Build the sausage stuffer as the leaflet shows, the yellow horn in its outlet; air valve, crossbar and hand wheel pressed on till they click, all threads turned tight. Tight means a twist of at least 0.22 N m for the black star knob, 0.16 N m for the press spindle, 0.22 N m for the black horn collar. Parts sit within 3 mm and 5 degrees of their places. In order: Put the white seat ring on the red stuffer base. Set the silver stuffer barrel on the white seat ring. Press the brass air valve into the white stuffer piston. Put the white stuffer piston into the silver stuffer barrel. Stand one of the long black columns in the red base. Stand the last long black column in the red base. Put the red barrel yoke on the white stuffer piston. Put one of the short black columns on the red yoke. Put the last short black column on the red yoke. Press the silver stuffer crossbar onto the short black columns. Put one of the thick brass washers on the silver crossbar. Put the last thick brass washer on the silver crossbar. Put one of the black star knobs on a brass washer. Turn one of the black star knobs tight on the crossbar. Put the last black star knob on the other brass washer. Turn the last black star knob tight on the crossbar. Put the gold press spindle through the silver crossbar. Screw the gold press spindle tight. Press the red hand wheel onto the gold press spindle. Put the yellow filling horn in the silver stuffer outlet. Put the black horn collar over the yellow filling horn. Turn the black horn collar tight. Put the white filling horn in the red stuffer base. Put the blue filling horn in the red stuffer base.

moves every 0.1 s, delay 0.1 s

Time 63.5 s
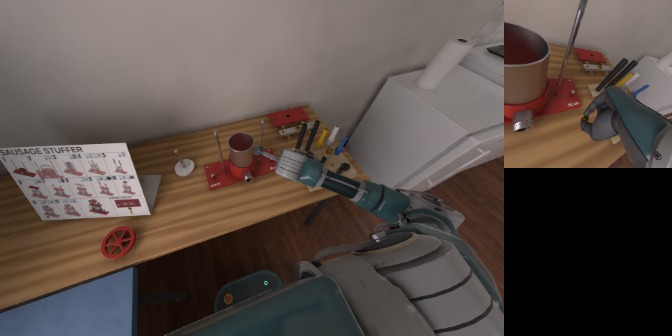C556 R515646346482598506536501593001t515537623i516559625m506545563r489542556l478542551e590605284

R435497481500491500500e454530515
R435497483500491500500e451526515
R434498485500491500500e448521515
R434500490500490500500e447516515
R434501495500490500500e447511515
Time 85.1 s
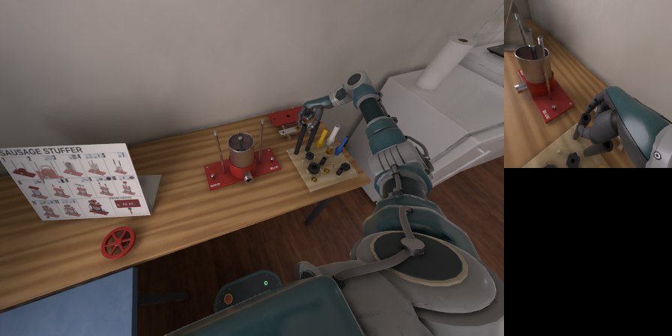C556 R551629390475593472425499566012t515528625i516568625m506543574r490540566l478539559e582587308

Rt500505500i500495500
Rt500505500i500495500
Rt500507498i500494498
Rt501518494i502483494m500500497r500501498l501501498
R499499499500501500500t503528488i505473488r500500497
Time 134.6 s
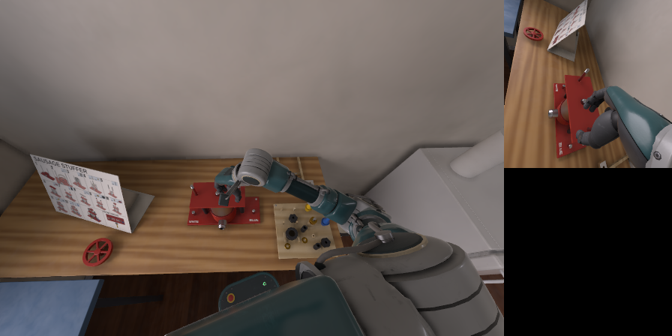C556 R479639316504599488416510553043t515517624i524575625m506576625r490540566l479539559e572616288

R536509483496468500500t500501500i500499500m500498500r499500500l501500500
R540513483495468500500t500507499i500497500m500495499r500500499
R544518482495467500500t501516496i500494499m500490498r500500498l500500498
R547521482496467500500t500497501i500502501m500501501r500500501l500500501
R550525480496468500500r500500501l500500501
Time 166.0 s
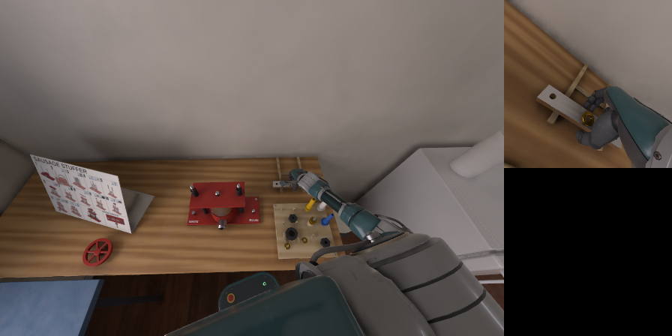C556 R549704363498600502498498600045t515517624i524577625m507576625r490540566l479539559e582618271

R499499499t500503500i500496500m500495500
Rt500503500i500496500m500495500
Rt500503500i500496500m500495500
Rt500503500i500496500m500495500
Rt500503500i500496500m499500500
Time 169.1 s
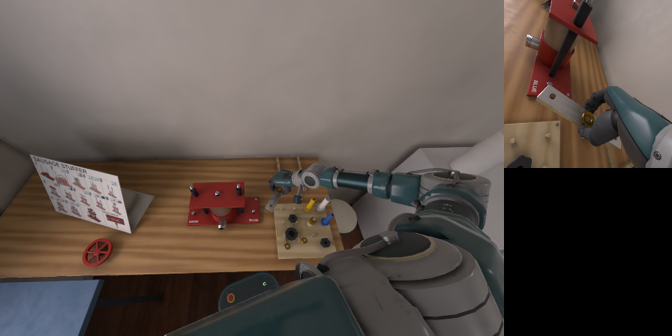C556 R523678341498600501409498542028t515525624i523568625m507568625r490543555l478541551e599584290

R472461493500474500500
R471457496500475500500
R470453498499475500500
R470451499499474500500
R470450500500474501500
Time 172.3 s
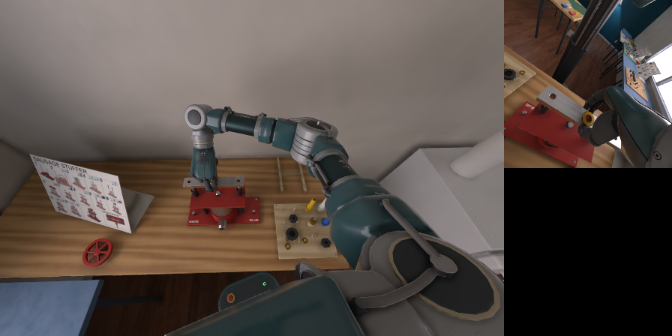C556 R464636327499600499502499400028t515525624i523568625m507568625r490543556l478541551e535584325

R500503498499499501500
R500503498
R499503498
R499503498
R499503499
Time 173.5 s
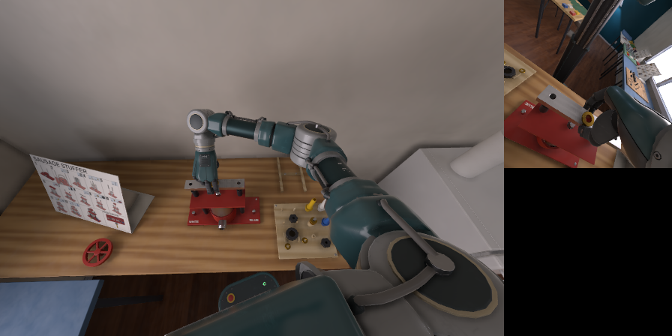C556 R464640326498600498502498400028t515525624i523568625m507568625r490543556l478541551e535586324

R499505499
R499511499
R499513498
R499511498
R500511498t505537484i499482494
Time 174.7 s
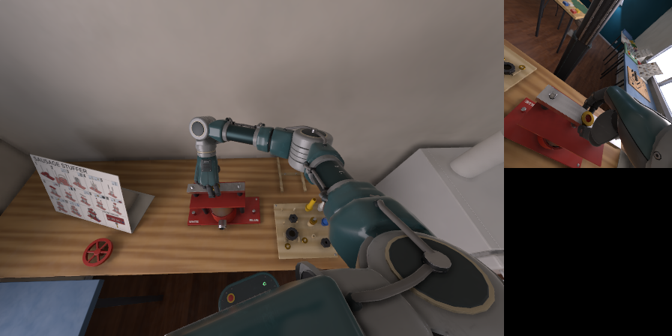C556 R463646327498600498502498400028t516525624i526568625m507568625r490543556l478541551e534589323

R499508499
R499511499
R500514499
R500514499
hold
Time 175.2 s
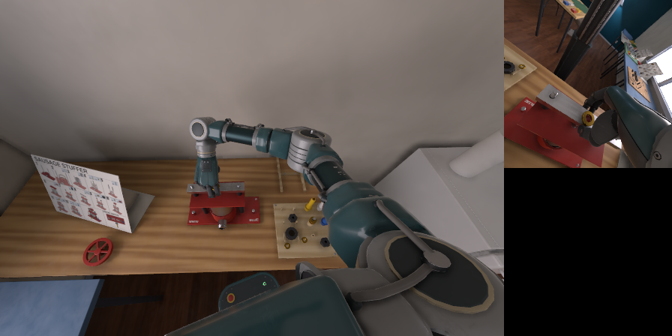C556 R463647328497600498503498400027t516525624i526568625m507568625r490543555l478541551e533590324

hold
R500508500
R500503500
R499500500
R499497500t503537485i496482495m499480492
R500496499
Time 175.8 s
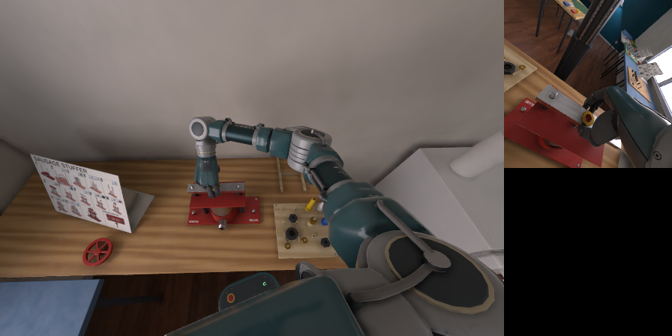C556 R463647327498600498503498400028t516526624i525568625m507568625r490543555l478541551e533589323

hold
R499497499
hold
R499498499t502528491i498485496m498484494
R499499499t501510498i499495499m499494498
R499500499t500499500i500501500m500501500
R499501499500499500500i500502500
Rt500499500i500502500m501502500
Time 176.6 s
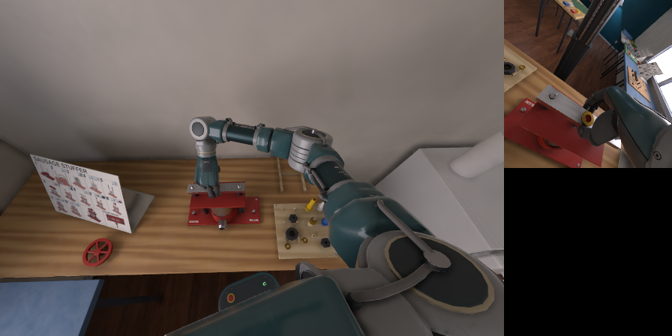C556 R463647327498600498502498400030t516524624i524569626m507569626r490543555l478541551e534590323

Rt500498500i500502500m500502500
Rt500494500i500505500m500505500r500499501l500499501
Rt499489500i499510500m499510500r500499502l501498503
Rr500498506l501498505
Rt499494500i499505500m499505499r500499504
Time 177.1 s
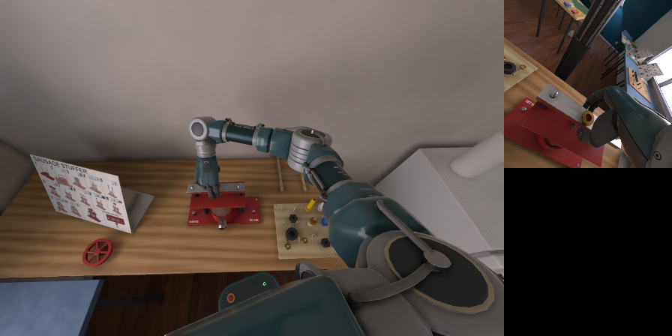C556 R463647327498600498503498400042t516518624i524576626m508576626r490542556l478540552e534590323

Rr500499507
Rl500500502
Rr500499505
Rt500501500l500500502
hold
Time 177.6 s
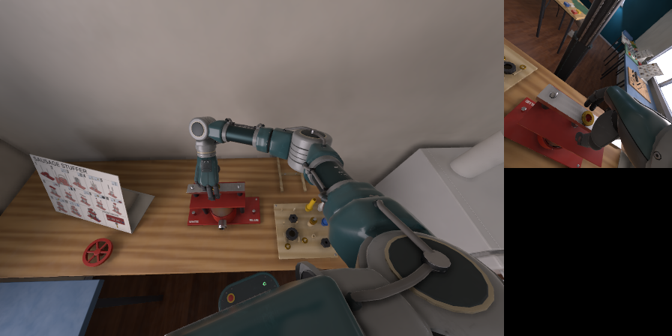C556 R463647327498600498503498400053t515512624i524581626m507580625r490541565l478539557e534590323

R500495498l500500502
R500486498
R499481499501501500500e503489505
R499483499
R500490499500500500500
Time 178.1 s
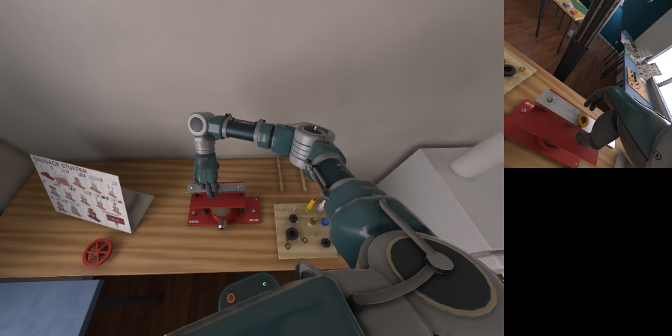C556 R463641327498600499502499400053t515513624i524581626m507580625r490540566l478539559e535587324

hold
R499499499
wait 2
R500499498
hold
Rt500497501i499503501m499495499
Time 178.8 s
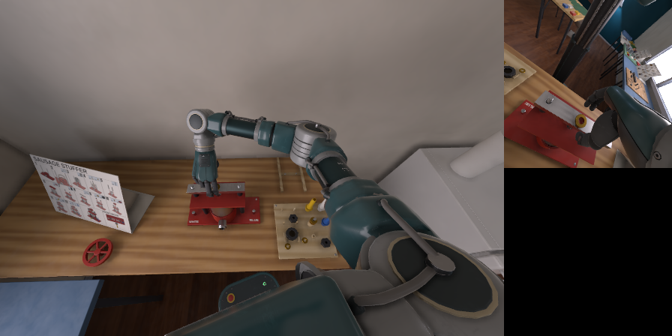C556 R464640326498600498503498400053t515513624i524581626m507580625r490540566l478539559e535586325

Rt500490501i497512501m498482489
Rt500481500i495518500m498469472
Rt500479498i494519498m500469458
Rt500484498i494514497m500483464
Rt500491498i498507498m501493477
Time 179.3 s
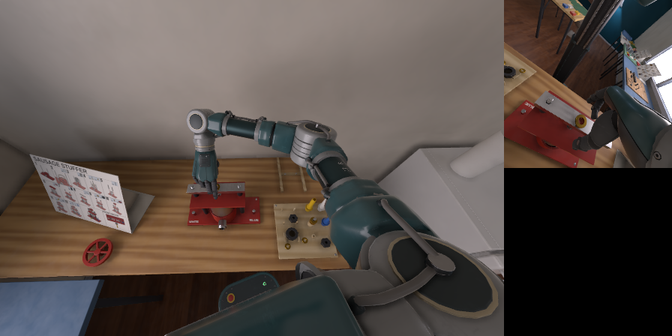C556 R464640326498600498503498400065t515493624i518601625m505546590r490540566l478539559e535586325

Ri498502499
Rm501499496
R501500497t500507502i498497501m500500498
R509499489500498500500t500513501i499492501
R519498479500495500500t500515500i500487501
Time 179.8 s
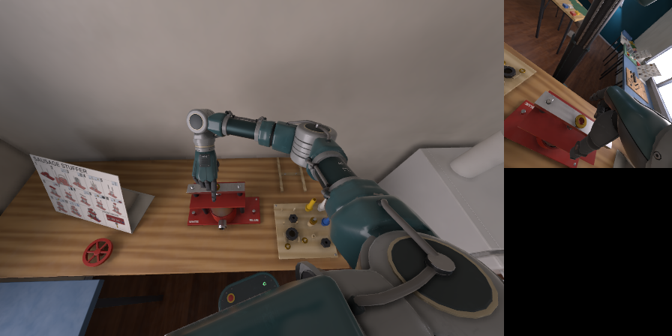C556 R464640326498600498503498400068t515491624i515604624m506544575r490540566l478539559e537586324

R531497468500491500500t500511497i500486497
R539499460500489500500t500509493i500488492
R544506459500485499500t501511486i501488484
R545516462500482499500t501511485i501489485e532503491
R544527468500478499500t501511488i501490490
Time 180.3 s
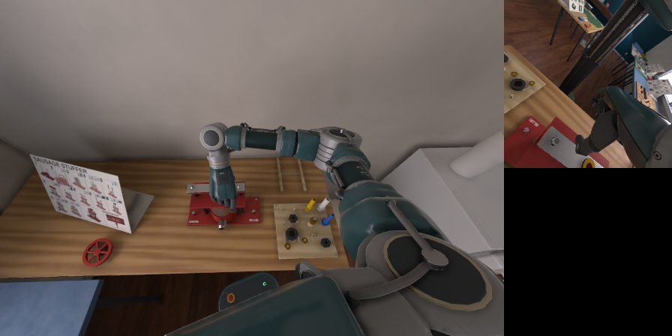C556 R481640310498600499521500402039t515509618i515583617m506544574r490540566l478539559e552588322

R543536473500476499500t500505495i500497497
R540542478500475498500i501496500
R538545482501474498500i500499500
R538547484501473499500t500506498i501494498m500500498r500500499l501500499
R538547485501473499500t500502500i500498500m501500500r499500500l501500500
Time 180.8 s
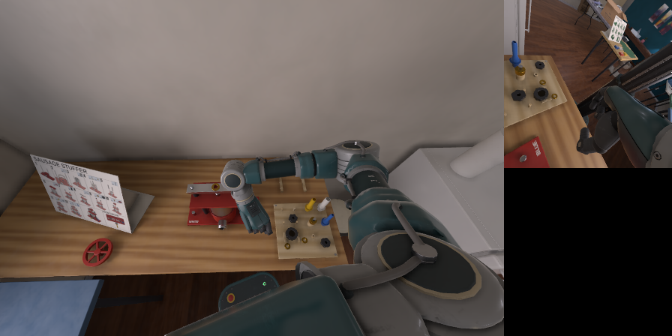C556 R506662296499600500565501424025t516519607i517573608m506544574r490540566l478539559e565594314

R538547486501473499500t500503499i500496499
R538546487501473499500t501509498i501491497m500500498r500501498l500500498
R538544490501472499500t501500500i500500501m499500500r501500500l500500501
R536542493501473499500i499503502r500500501l500500501
R529537495501479499500t500496501i499506502m500500502r500500501
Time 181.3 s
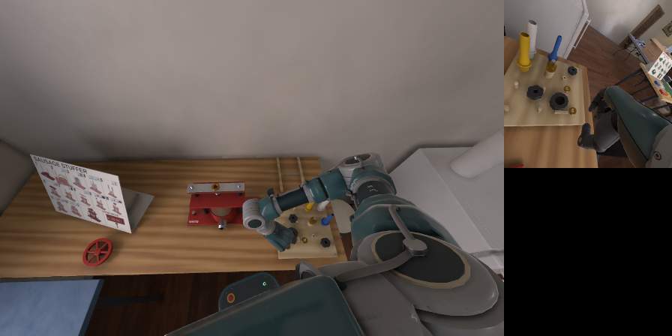C556 R524686290499600501592501461013t517527605i518565605m506544573r490540565l479539558e569599309

R519531496501485499500
R509524497500492500500
R502517499
R500509499
hold
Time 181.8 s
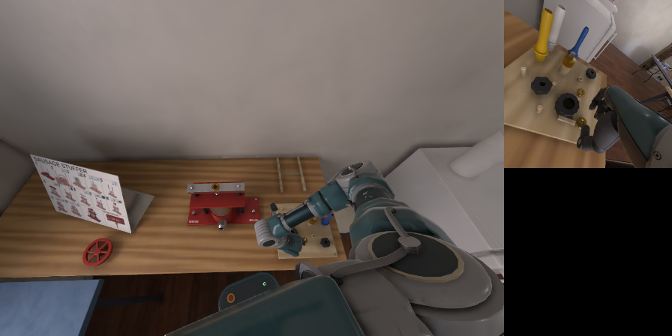C556 R534702288499600502599502484020t517523606i517571607m506544574r490540566l479539560e568603306

hold
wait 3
R499500500
hold
R499499500
hold
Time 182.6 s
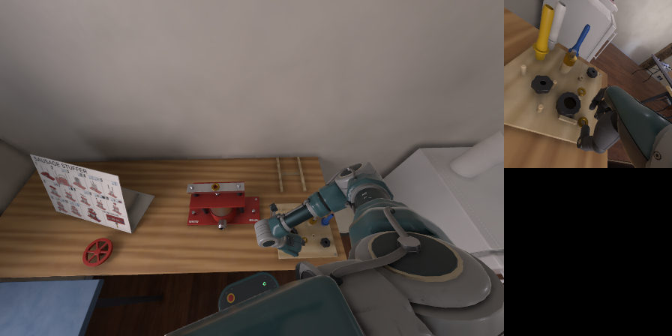C556 R534702288499600502599501484020t517523606i517571607m506544574r490540566l479539560e568603306

hold
hold
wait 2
R499508496499500501500
R499516494497500502500
R499517495
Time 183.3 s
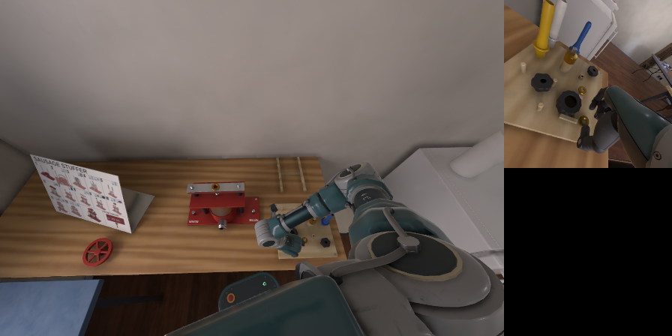C556 R533705288498600500599502484020t517523606i517571607m506544574r490540566l479539560e568604306

R499512498
R500506499
hold
hold
R499500499
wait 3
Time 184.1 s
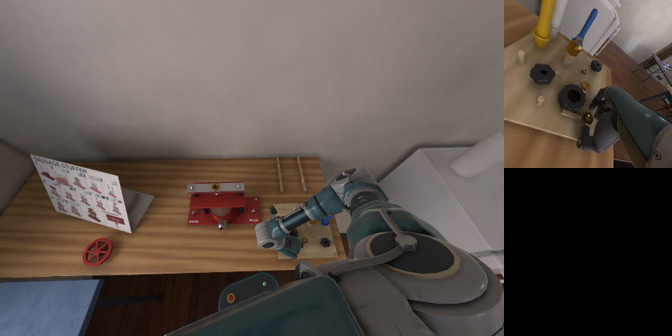C556 R533709287497600499599503484020t517523606i517571607m506544574r490540566l479539560e566606304

R500500499
R500501499t500502500i500497500
Rt501504500i501495500
hold
Rt500504500i500495500
Ri500495500
Ri500495500
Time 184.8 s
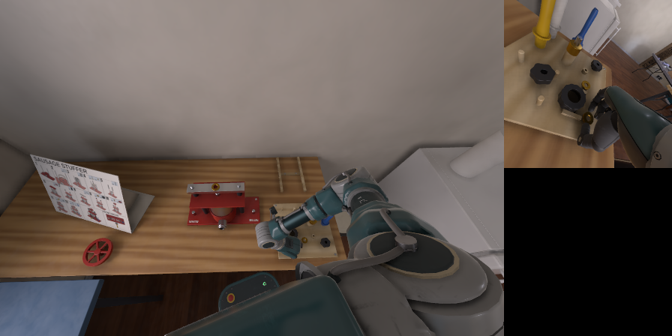C556 R533710287497600499599503484014t517526606i518566607m506544574r490540566l479539560e566606304

Rt500502500i500495500
Rt500499500i500499500
Rt500501499i500498499m500500499r500500499l500500499
Rt501503499i501497498m500500497r500500497l500500497
Rl501500497
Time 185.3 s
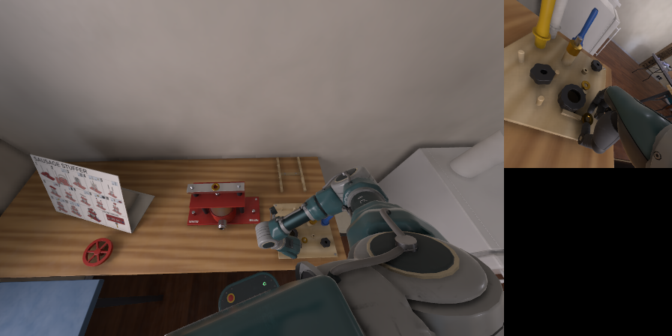C556 R533710287497600499599503484011t517527606i518563608m506544574r490540566l479539559e566606304

R499501499t501504499i501496498m500500497r500500497
Rt500503498m500500497r500500497l501501498
R500500499m500500497l500500498
Rt499503498m500500497r500500497l500500498
Rm500500497r500500497l500500498
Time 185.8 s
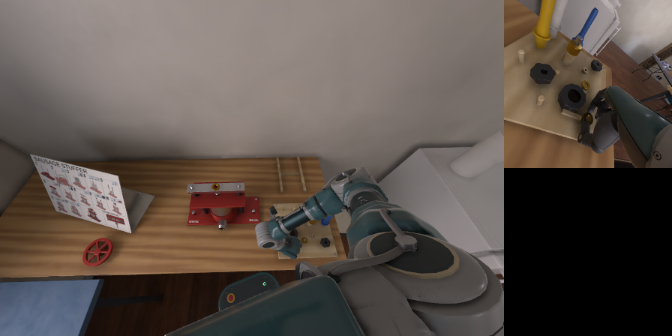C556 R533710287497600499599503484010t518529607i518563608m506544569r490540561l479540555e566606304

hold
Rm500500497r500501498l500501498
hold
R499499499
R497492499500501501500m500501499r499501499l500501499
R493482500500504501500
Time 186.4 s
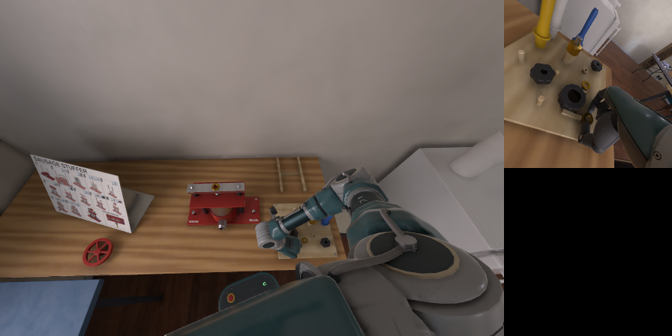C556 R533709287497600499599503484010t518529607i518563608m506544565r491541558l479541553e566606305

R485470503501512500500
R477461506501520499500
R470454509500526499500
R465450511500530499500
R461449512500531499500
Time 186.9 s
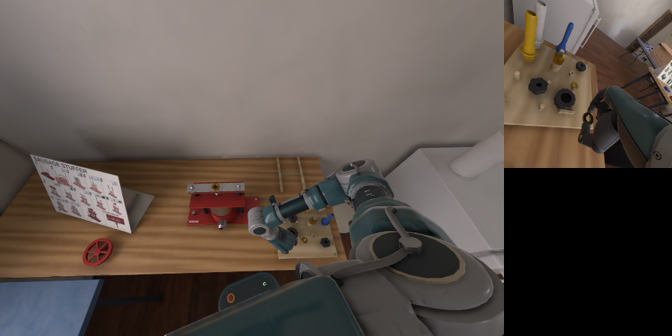C556 R522689291497600500588503453010t518529607i518564608m506545564r490542557l478541552e568600309

R459450511500531498500
R457451510500530498500
R456452509500528499500
R454454509500527499500
R452455509500526499500e478491514
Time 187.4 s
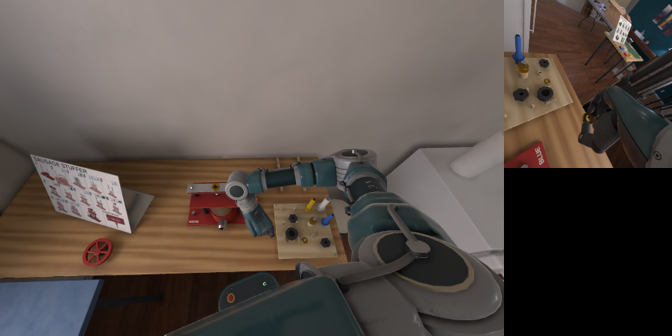C556 R501663297501600501551500414010t518529607i518564608m506545564r490542557l478541552e560596315

R451458511500525499500
R450460513501523499500
R448464517501521500500
R447469521500519500500
R447475526500517500500
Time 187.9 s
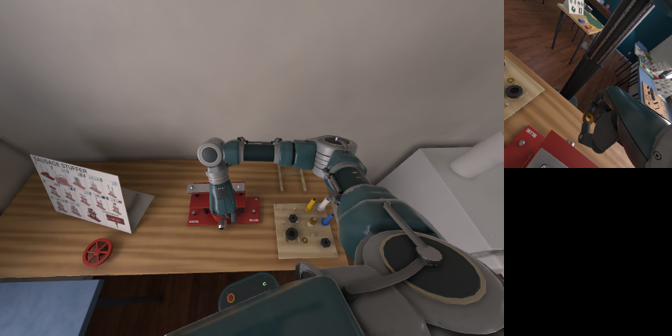C556 R474641306504600500510499401010t518529607i518564608m506545564r490542557l478541552e543592322

R448481529501514500500
R449488531501511500500
R453494530501509500500
R462502525501507500500e459488499
R472510518501504500500
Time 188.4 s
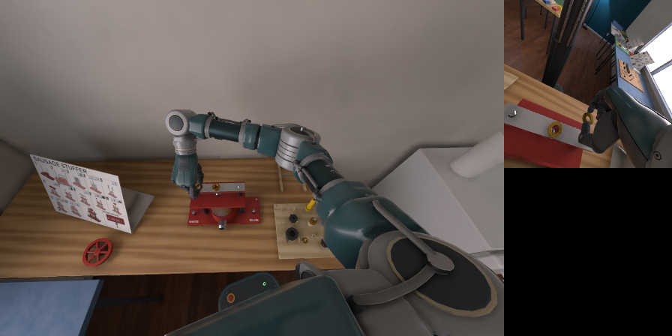C556 R448634322505600497487498401010t518529607i518564608m506545564r490542557l478541552e520586323

R485515510
R496516502
R501511499501500501500
hold
R500500499501500500500
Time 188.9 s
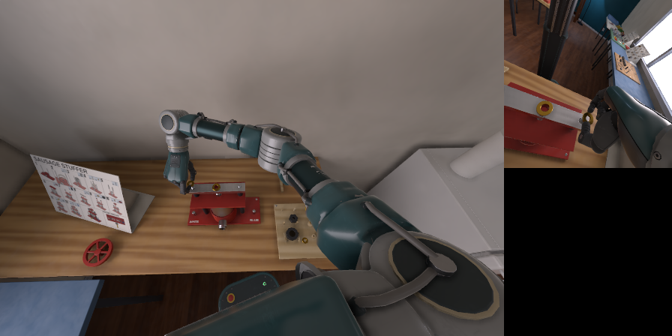C556 R443640326505600498485498401010t518529607i518564608m506545564r490542557l478541552e514587322

hold
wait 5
R500500498
hold
hold
hold
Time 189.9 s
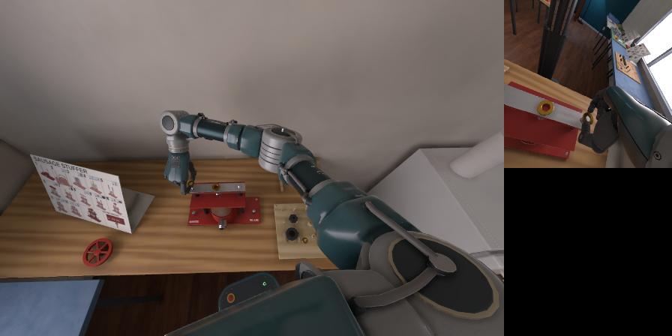C556 R443641326505600498485499401010t518529607i518564608m506545564r490542557l478541552e515587322

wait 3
R499501498
R499503498499500501500
R499504498
R500505498499500500500
R500505498
R499504498
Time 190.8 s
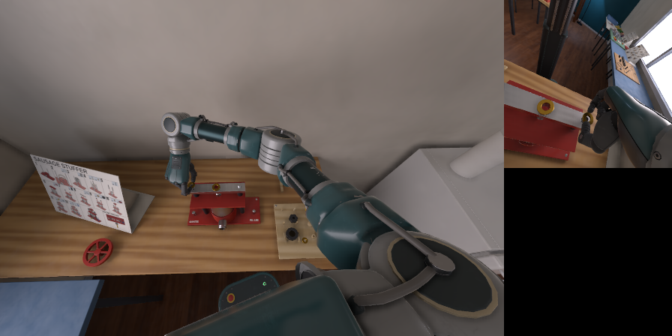C556 R443643326504600497485497401010t518529607i518564608m506545564r490542557l478541552e514588321

R499504499
R500505499
R500505498
R499504498
R499504498
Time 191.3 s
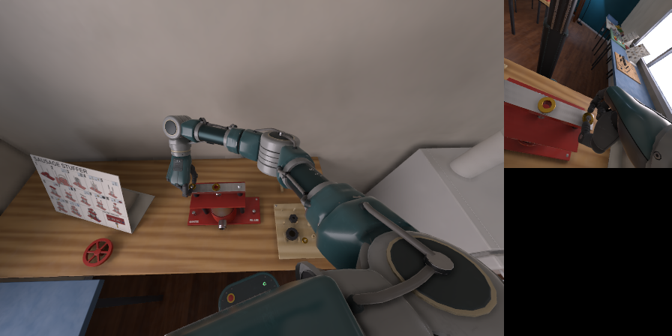C556 R442646326504600497484497401010t518529607i518564608m506545564r490542557l478541552e514589320

R500505498
R500504498
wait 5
Rt499501499i500497499
Rt501500500i500499500
Rt500499500i500501500
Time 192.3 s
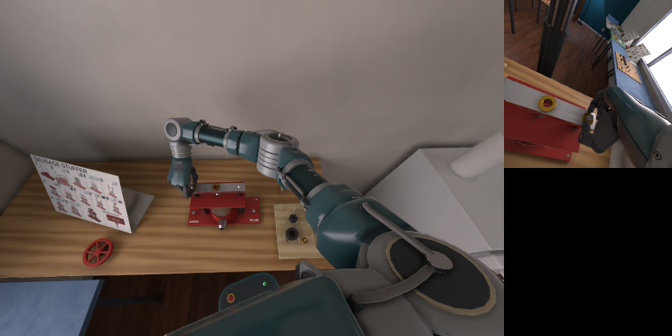C556 R442647326504600497485497401010t518529607i518564608m506545564r490542557l478541552e513590320

R499500499500501500500t500498500i500502500
Rt500497501i500503500
Rt499495500i499506500m500499502r500500502l500499501
Rt499495500i499506500m500499505r500499504l500500503
R500493498m500500506l501498505
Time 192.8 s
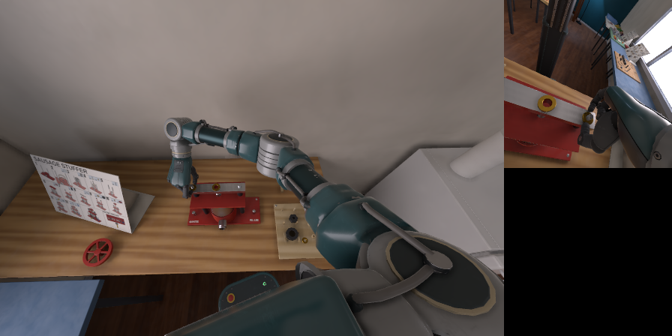C556 R442647326504600497484497401015t518526607i518567608m506545565r490542558l478541552e513590320

R499480499m500500506l500499503
R504473496501504500500m500500505r500500502l500500503
R516476488501512500500r500500502l500500502e535498510
R529484481500521500500m500500502
R539493475500529500500m500500501r500500502
